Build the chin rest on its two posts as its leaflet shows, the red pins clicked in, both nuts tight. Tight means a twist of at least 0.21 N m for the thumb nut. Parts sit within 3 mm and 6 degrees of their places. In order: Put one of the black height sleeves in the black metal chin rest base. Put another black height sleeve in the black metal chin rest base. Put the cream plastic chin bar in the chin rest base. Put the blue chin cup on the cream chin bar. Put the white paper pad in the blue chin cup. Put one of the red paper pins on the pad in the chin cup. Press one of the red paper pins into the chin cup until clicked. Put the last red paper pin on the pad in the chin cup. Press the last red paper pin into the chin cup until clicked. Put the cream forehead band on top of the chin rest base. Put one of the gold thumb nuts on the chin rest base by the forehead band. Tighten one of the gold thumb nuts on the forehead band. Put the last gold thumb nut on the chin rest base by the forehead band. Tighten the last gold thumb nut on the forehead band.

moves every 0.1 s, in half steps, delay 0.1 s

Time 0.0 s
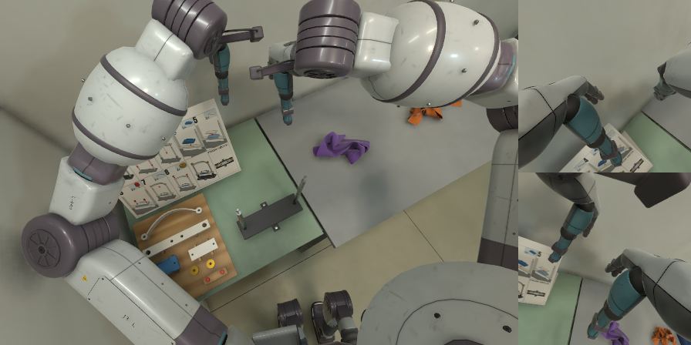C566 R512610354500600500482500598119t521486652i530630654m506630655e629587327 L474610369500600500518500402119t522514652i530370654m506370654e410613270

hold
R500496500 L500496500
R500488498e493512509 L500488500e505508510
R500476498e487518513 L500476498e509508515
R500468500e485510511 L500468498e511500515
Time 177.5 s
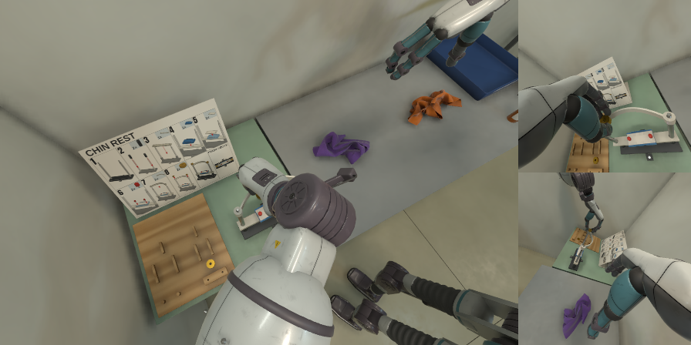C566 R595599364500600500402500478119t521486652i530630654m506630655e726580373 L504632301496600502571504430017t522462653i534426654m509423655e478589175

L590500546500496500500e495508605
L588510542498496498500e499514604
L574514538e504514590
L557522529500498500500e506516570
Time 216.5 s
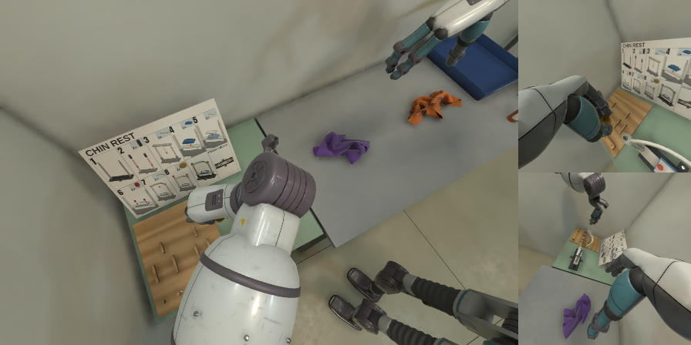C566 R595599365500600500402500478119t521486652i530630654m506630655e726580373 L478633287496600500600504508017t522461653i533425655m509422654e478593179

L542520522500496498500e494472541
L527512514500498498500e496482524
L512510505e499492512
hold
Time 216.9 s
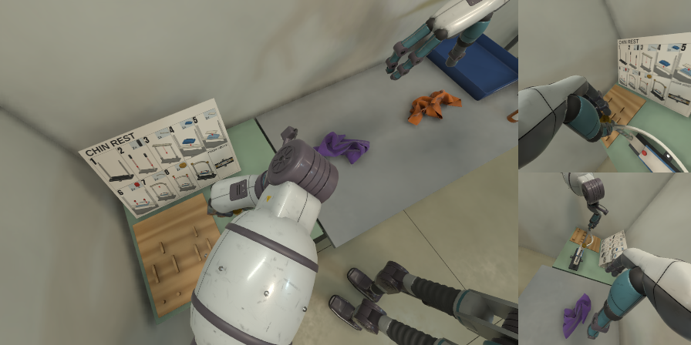C566 R595599364500600500402500478119t521486652i530630654m506630655e726580373 L484636291496600499599504510017t522461653i533425655m509422654e477589186

Lt500483495
hold
hold
L500502502
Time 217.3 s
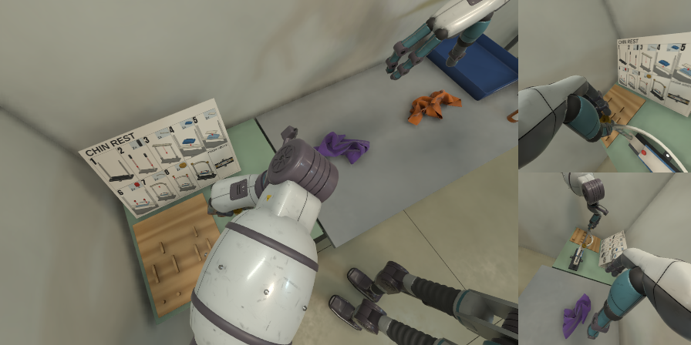C566 R595599364500600500402500478119t521486652i530630654m506630655e726580373 L484636291496600499599504510017t521461653i533425655m509422654e477589186

L500504502e498486502
L500506502500500502500e498478502
L500506500e498480500
L502506500e500482502
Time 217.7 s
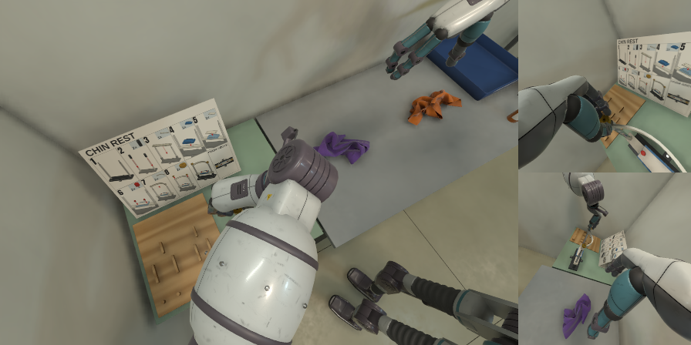C566 R595599364500600500402500478119t521486652i530630654m506630655e726580373 L484637291495600499599505510017t521461653i533425655m509422654e477585186

L502508500e498484498
L500504500e500482500
L500508498e500486500
L500504500e500490500
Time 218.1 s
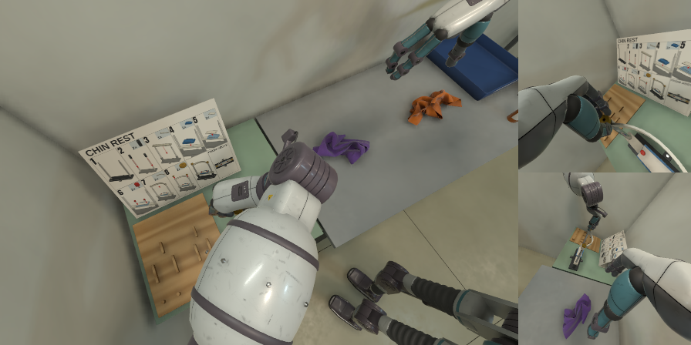C566 R594599364500600500402500478119t521486652i530630654m506630655e726580373 L484639291495600499599505510017t521461653i533425655m509422654e477582186

L500506500
hold
hold
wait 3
L502502498500544498500
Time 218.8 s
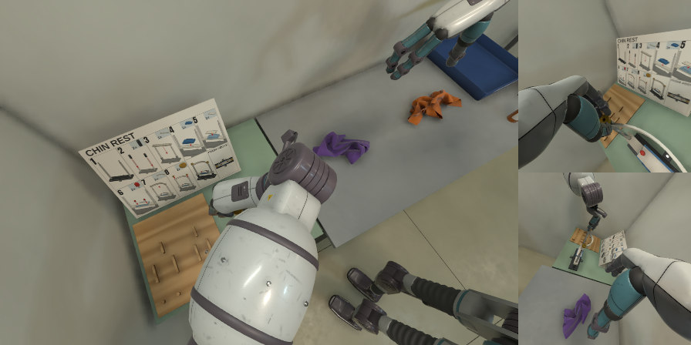C566 R595599364500600500402500478119t521486652i530630654m506630655e726580373 L484639291496600499599505510017t521461653i533425655m509422654e477582186

L502502498500588498500e509488395
L501502494502606500500
L501502494504600500500t502488497i499506498m500507498e522492380
L500500496504562500500t500496499i500502499m500502499
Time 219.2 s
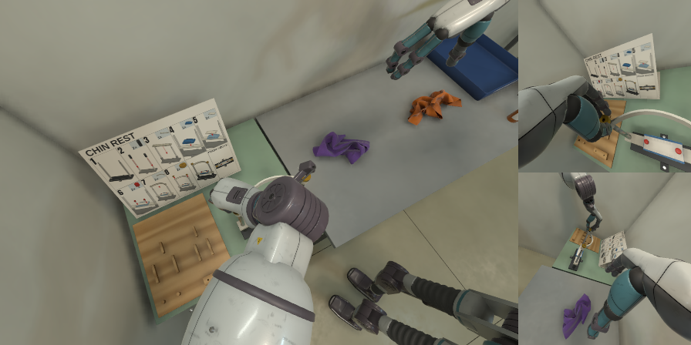C566 R595599364500600500402500478119t521486652i530630654m506630655e726580373 L485639291496600500583504444017t521461653i533425655m509422654e479579164

Lt499500500i499500500m500499500
L500502500502504498500t499501500i499500500
Lm500499500
Lt499501500i500499500m500499500
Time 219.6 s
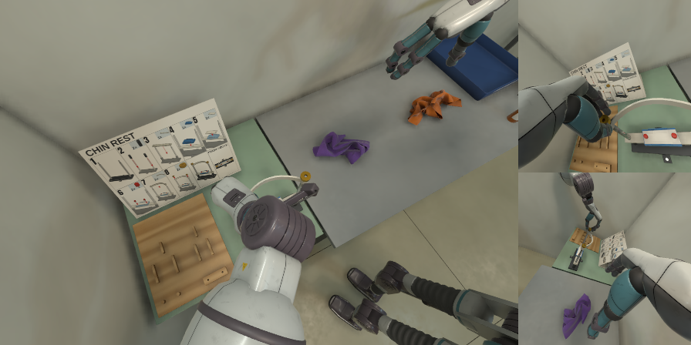C566 R595599365500600500402500478119t521486652i530630654m506630655e726580373 L485639291497600502577504437020t521463653i533424655m509420654e480579160

Lt499503500i500497500m500497500
Lt499507500i501491500m500493500
Lt500510500i501486499m500490500
Lt501507500i501490499m500493500
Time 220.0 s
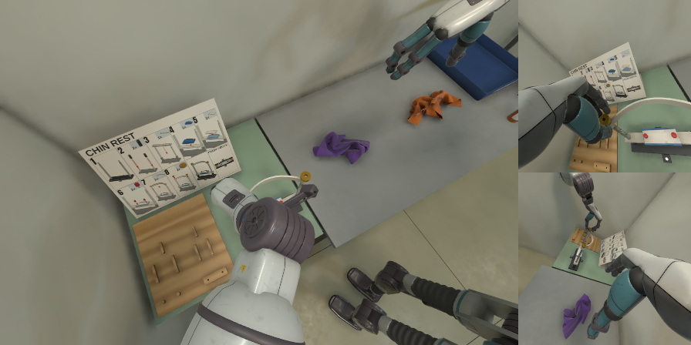C566 R595599364500600500402500478119t521486652i530630654m506630655e726580373 L485640290497600502577504437034t520469653i534415655m509413654e480579159

Li500496500m500498500
hold
hold
L498500500502500502500i500501500
L498500500502502504500
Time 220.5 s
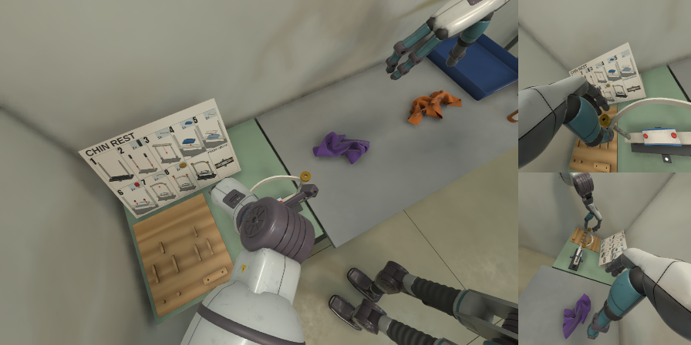C566 R595599364500600500402500478119t521486652i530630654m506630655e726580373 L485640290497600502577504437041t521472653i534411655m509411654e480579159

L498498500504502504500
L498498500504500504500
hold
L500500500500500502500
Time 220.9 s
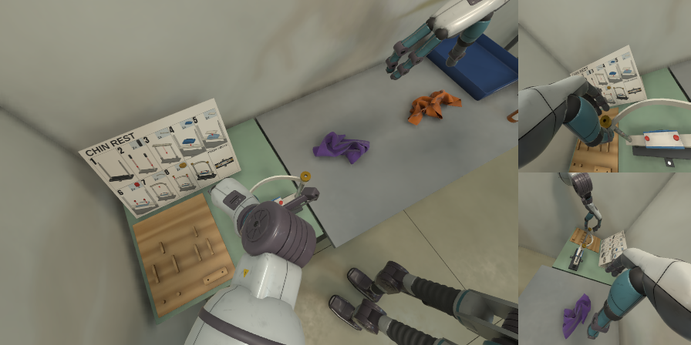C566 R595599364500600500402500478119t521486652i530630654m506630655e726580373 L484639290494600505577508436041t521473653i534412655m509411654e481580158

hold
hold
hold
L489498509
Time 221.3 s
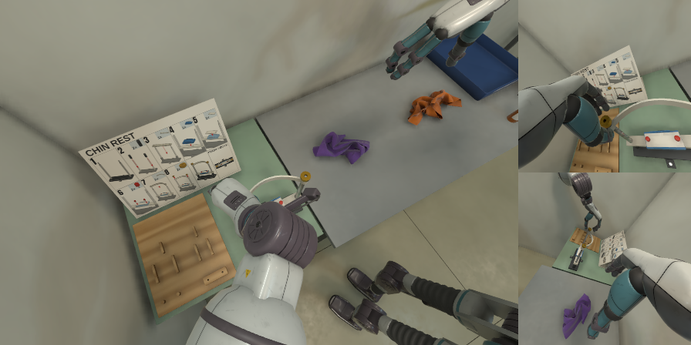C566 R595599364500600500402500478119t521486652i530630654m506630655e726580373 L484639291493600505576508436041t521473653i534412655m509411654e481580158

L477496514500498502500
L472498504
L469498495
L464500499t499493499
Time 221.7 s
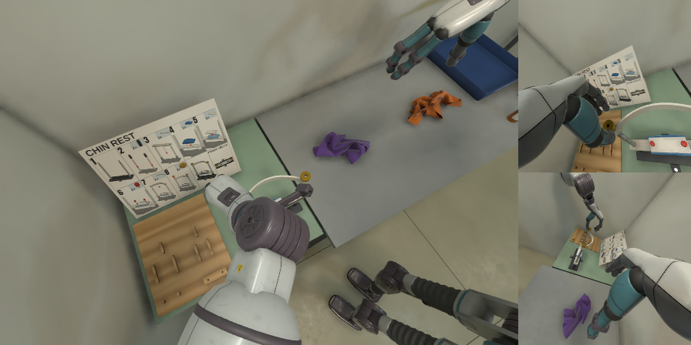C566 R595599364500600500402500478119t521486652i530630654m506630655e726580373 L479638291492600505577509437047t522479654i534412655m509411654e481580158

L463502511t499490499
L474502526t501488499
L489502535t504488499e493496531
L507502538t506491499e491496535
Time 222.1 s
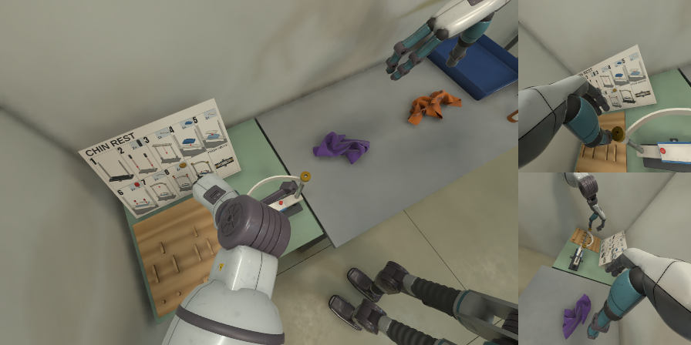C566 R594599364500600500402500478119t521486652i530630654m506630655e726580373 L473639295493600505577509437039t517471653i534412655m509411654e480580161

L523500532t507495499e493500533
L534502517t506500500e494502523
L534498503t503503500
L529504485t499505501
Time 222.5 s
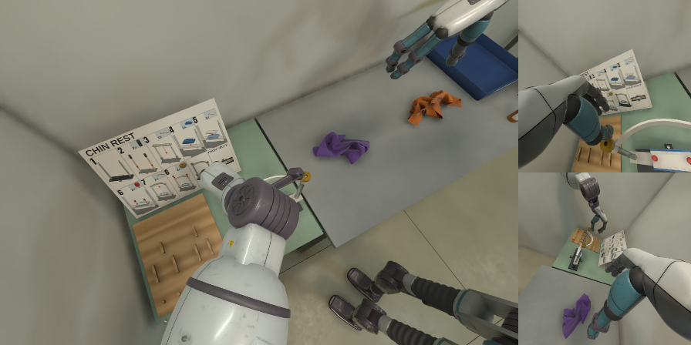C566 R595599365500600500402500478119t521486652i530630654m506630655e726580373 L479639300492600505577509437033t524465652i534412655m509411654e479580167

L520498476t497507501
L509502467t495509502
L495502464t493510502
L479502468t491509501
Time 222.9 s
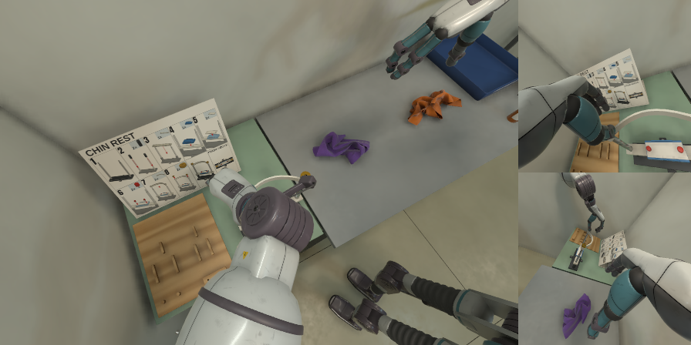C566 R595599365500600500402500478119t521486652i530630654m506630655e726580373 L482638294492600505577509437040t528472654i534412655m509411654e480580162

L466504477t490504500
L459504496t491498499
L463502511t495495499e500494504
L476502526t499493499e496494518
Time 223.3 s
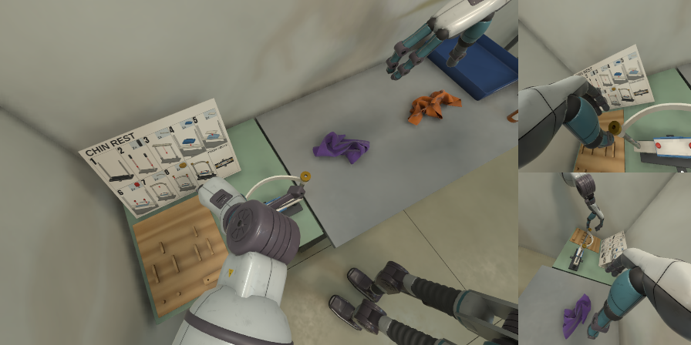C566 R594599364500600500402500478119t521486652i530630654m506630655e726580373 L475639292493600505577509437046t516478653i534412655m509411654e481580159

L491500533t502494499e492498529
L509504533t505494500e491504533
L521500530t506497500e493502531
L532500517t509500501e496502522
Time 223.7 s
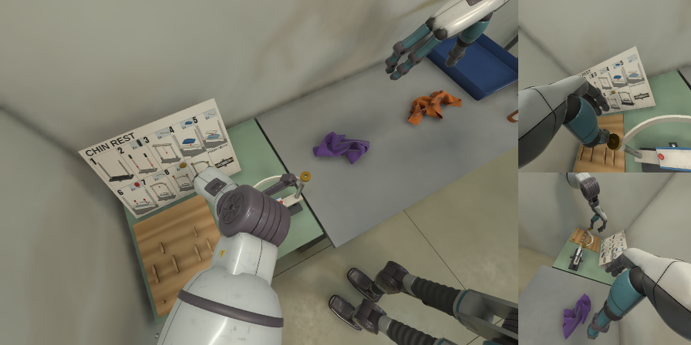C566 R594599364500600500402500478119t521486652i530630654m506630655e726580373 L475639298492600505577509437035t514467652i534412655m509411654e479580165

L539500505t510503501e497502512
L535504487t508507502e500502496
L526504474t505510502
L509500465t500511502
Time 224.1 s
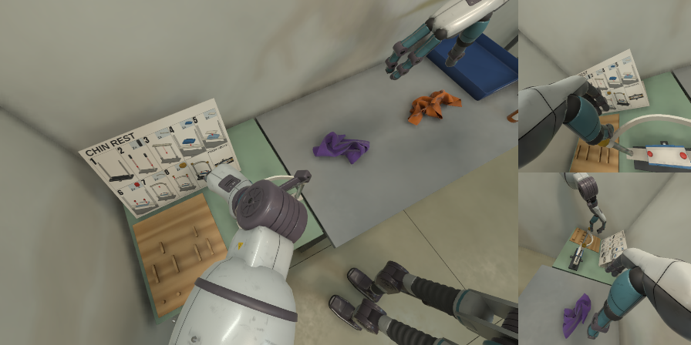C566 R595599365500600500402500478119t521486652i530630654m506630655e726580373 L482639298492600505577509437035t527467653i534412655m509411654e479580165

L495500464t497510501
L481502470t494507501
L468502481t492503500
L464502497t492499500
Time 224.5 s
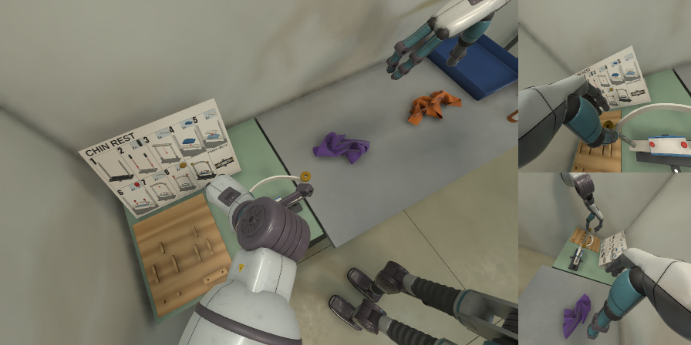C566 R595599364500600500402500478119t521486652i530630654m506630655e726580373 L479639291492600505577509437049t526481654i534412655m509411654e481580159

L465502511t493494499
L474502524t496490499
L487502533t500488499e492496529
L505502536t505487499e491494535
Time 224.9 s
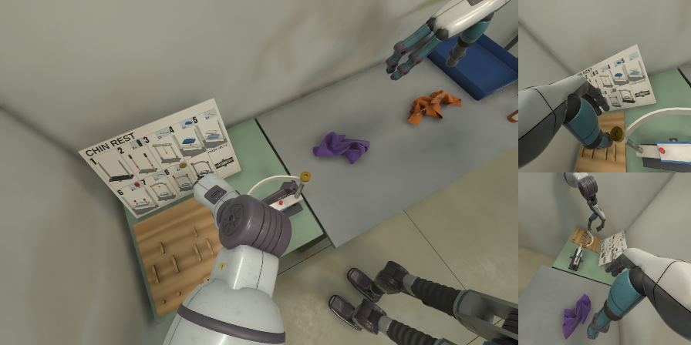C566 R594599364500600500402500478119t521486652i530630654m506630655e726580373 L474639295492600505577509437046t513478653i534412655m509411654e480580161

L521500532t508490500
L534502519t510495500
L539502505t510501501
L533502489t507505501
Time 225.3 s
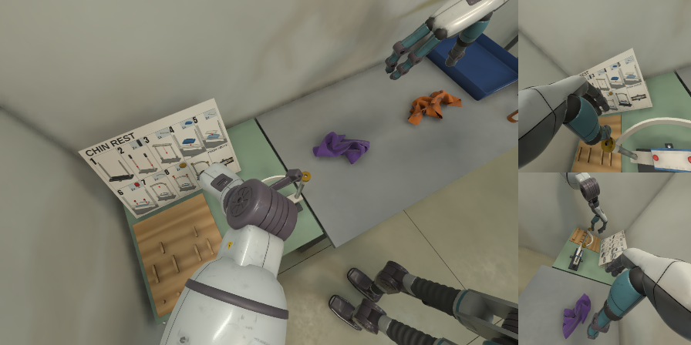C566 R595599365500600500402500478119t521486652i530630654m506630655e726580373 L479639300492600505577509437031t522463652i534412655m509411654e479580167

L524502474t504508502
L509500467t500508501
L495502466t497508501
L479502472t493507501
